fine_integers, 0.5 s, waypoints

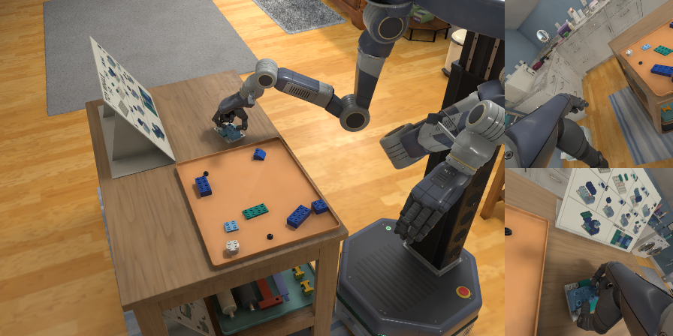R 446 -457 23, 1 -1 -100, 70 -71 1, 19, tips 18 24 107, 17 70 108, 7 44 71, -10 42 60, -22 40 55. L 382 238 180, 0 0 -100, -100 0 0, 96, tips 15 12 123, 21 -106 124, 4 -106 125, -13 -107 122, -28 -104 102. Camera 1009 638 920, -38 -65 -65, -84 53 -5
44596,-45749,2315,28979,11851,134,1854,1755,2351,10662,1696,7045,10799,662,4366,7068,-969,4193,5985,-2160,3982,5494,38159,23817,18035,22194,-22213,26,9600,1507,1200,12309,2111,-10567,12423,401,-10620,12530,-1254,-10690,12154,-2814,-10437,10222

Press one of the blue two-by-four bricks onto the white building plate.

45036,-41747,5287,28732,12441,146,1992,1658,2250,10661,1698,7094,10797,663,4367,7321,-963,3995,6487,-2155,3945,5879,38168,23831,18019,22190,-22209,36,9600,1502,1199,12308,2112,-10567,12423,401,-10620,12530,-1256,-10690,12154,-2816,-10436,10223
